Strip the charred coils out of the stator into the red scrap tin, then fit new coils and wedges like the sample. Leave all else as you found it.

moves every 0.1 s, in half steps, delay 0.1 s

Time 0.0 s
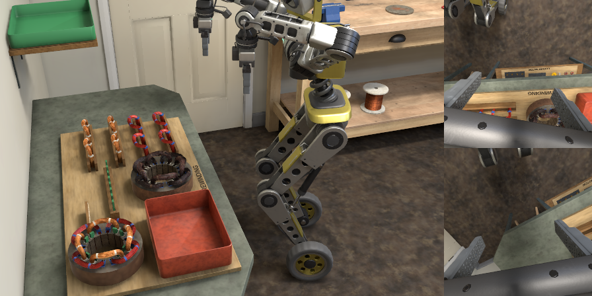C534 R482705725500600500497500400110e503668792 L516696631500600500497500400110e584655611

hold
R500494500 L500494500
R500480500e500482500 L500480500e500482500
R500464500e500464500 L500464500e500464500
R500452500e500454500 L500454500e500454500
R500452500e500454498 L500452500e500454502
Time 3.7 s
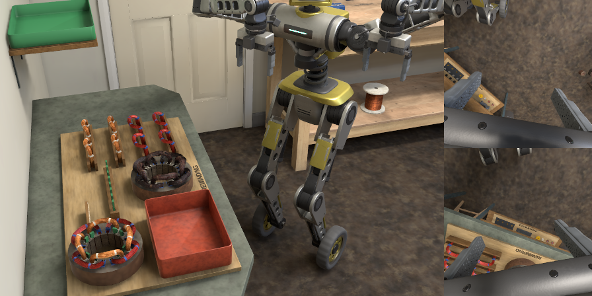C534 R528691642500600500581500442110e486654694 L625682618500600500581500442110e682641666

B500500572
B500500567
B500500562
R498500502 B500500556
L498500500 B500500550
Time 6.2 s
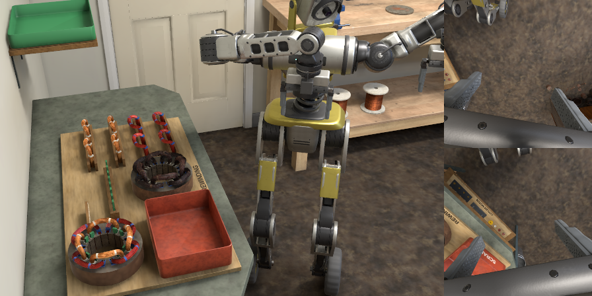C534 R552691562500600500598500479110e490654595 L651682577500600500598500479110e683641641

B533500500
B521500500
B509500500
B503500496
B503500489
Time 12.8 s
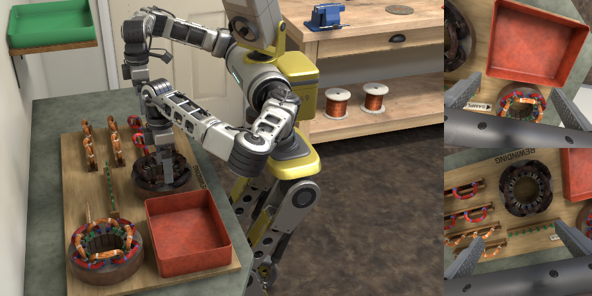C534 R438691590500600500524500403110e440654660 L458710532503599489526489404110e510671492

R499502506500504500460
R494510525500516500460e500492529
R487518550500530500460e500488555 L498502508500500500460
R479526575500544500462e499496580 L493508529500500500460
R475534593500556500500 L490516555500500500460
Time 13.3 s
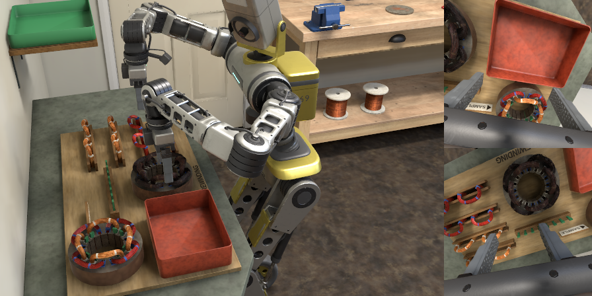C534 R435695602500600500498500400032e440653671 L458711536503599489526489404065e509671493

R473538605500564500500 L484524582500500500460
R472538608500566500500 L479528604500500500468
R472540608500566500500 L477530614
R472540608500566498500 L474532617
R474540609500566498500e535522594 L476532618e416500576
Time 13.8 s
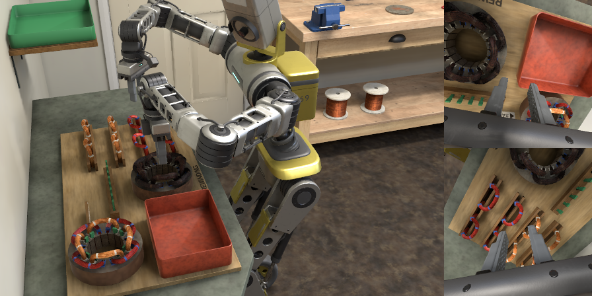C534 R428705628500600500446500416032e444660698 L452718561503599489526488404033e487671506

R472538608500566500500 L476532618e420502583
R472536607502566500500 L476532616e427506590
R473540605502564500500 L477534614e437510590
R474544597500558500500 L479538606
R480546580500548500500 L482540590502500500500
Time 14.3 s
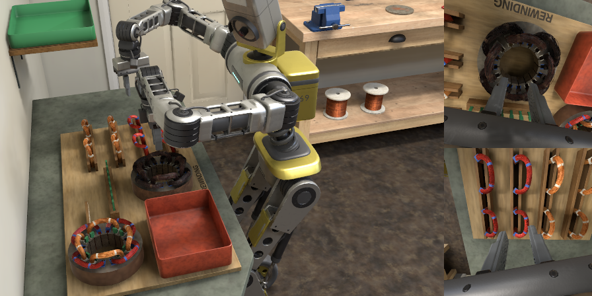C534 R421716656500600499408500461032e456667720 L446727592503599489526488404033e469673530

R487546548502528500500 L490544555
R494540519502512500500 L495540523
R499522504 L499522506
L500506500
hold
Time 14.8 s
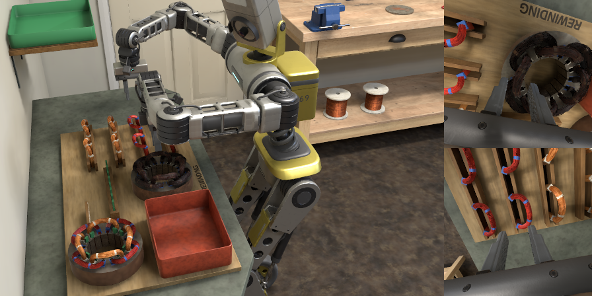C534 R420724663500600500403500474032e459671724 L445735600503599489526489404033e466678537

hold
hold
L498516498
L498532498
L500536498
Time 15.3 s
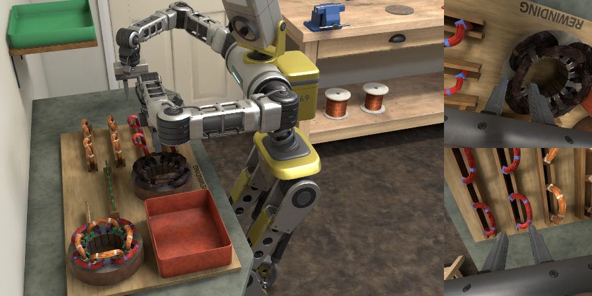C534 R420724663500600500404500474032e459671724 L445738599503599489526489404033e466679537

L501530496
L501520496
L500510498
hold
hold
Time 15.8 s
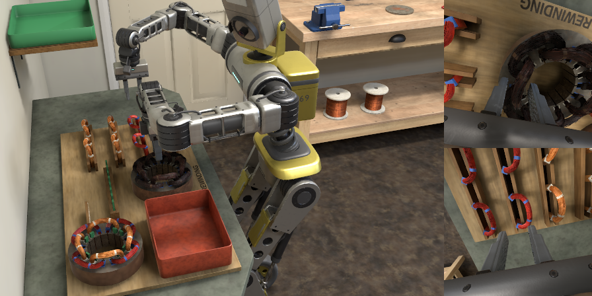C534 R420724663500600500404500474032e459671724 L445743599503599489526489404033e466682536

L500500500500500500468
hold
hold
hold
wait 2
L500486500
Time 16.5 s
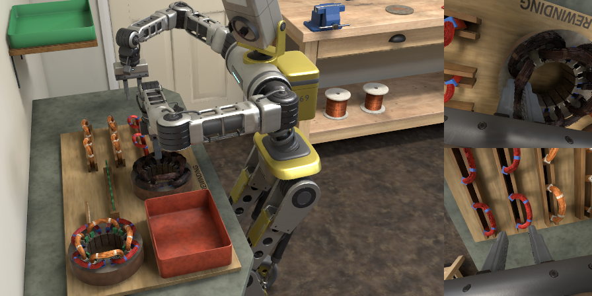C534 R420724663500600500404500474032e459671724 L445743599503599489526489404012e466682536

L500470500
L500462502
L500464500
L500464500
L500462500e502472498
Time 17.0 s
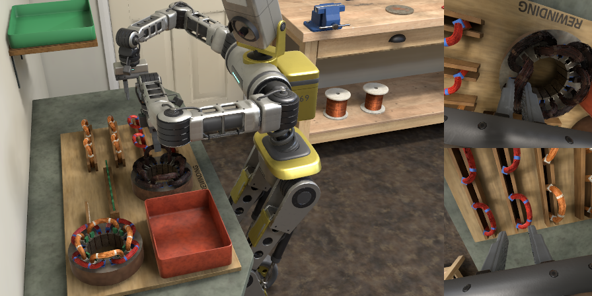C534 R420724663500600500404500474032e459671724 L445734599503599489526489404012e466678536

L500454498
L504444491
L517442461498500500500
L530450429
R500500498 L540470404496500499500
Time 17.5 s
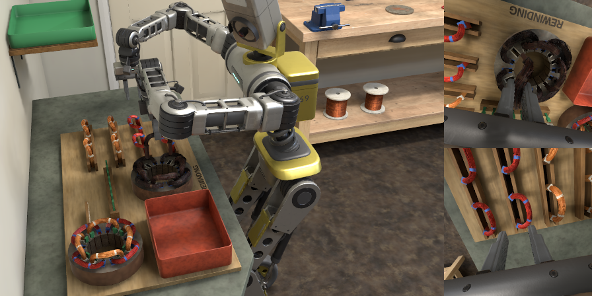C534 R420724663500600500404500474032e459671724 L449720588503599489526488404012e470670529

L546488393497500497500
L547498390497500497500
L547502390497500497500e577504413
L549502390494500499500e586502417
L549500388494500499500
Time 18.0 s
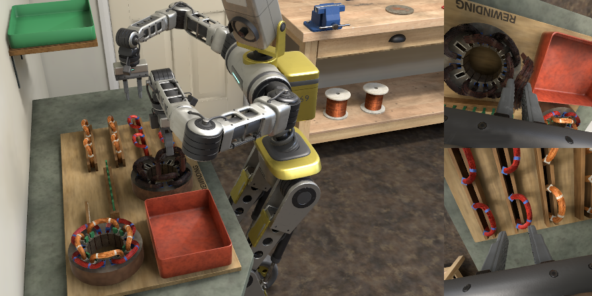C534 R420724663500600500404500474032e459671723 L461719562504599486526485405012e489671504

L547500388
L547500390497500497500
L549500390495500497500
L549500390
L547500390496500499500
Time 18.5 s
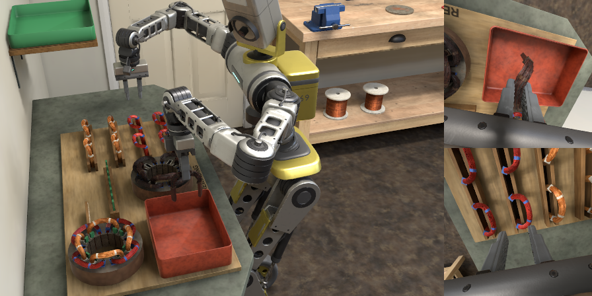C534 R420724663500600500404500474032e459671723 L475719529505598483526482405012e520675489

L547500390494500499500
L547508392
L542522401496500499500
L529546433
L514566466
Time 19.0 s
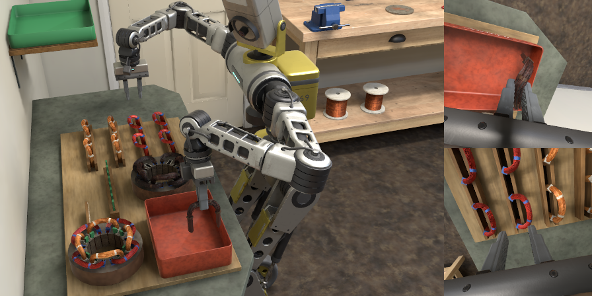C534 R420724663500600500404500474032e459671723 L485726505506598480525479406012e547680488

L503572488498500500500
L500566498
L500556502
L500546502
L500526500
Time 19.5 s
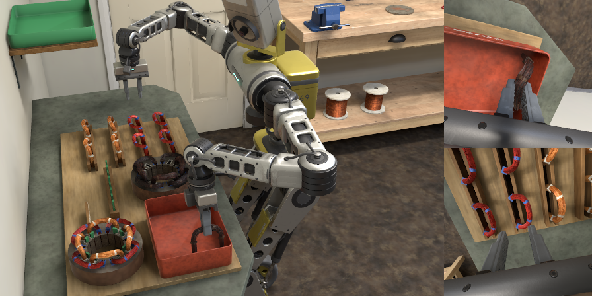C534 R420724663500600500404500474032e459671723 L485742504506598479525478406012e548681488

L500508500
hold
hold
L500500500500500500520
hold
hold
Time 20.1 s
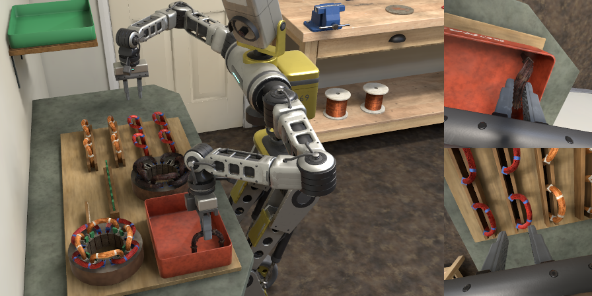C534 R420724663500600500404500474032e459671723 L485742504506598479525479406032e548681488

hold
L500488500
L500468500
L493454513502500500500
L482452535504500501500
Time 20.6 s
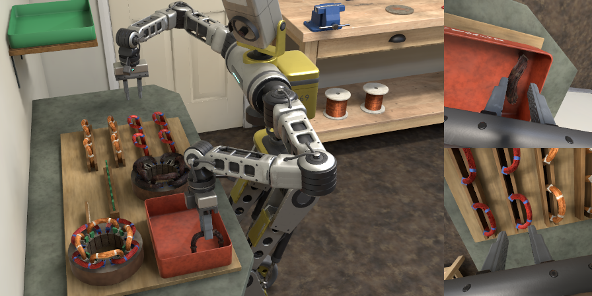C534 R420724663500600500404500474032e459671723 L485738505506598479526479406032e548681488

L468464561508500502500
Re502500500 L457484585514500503500e428492494
L450496597516500503500
L447498601516500503500
L446502605516500503500
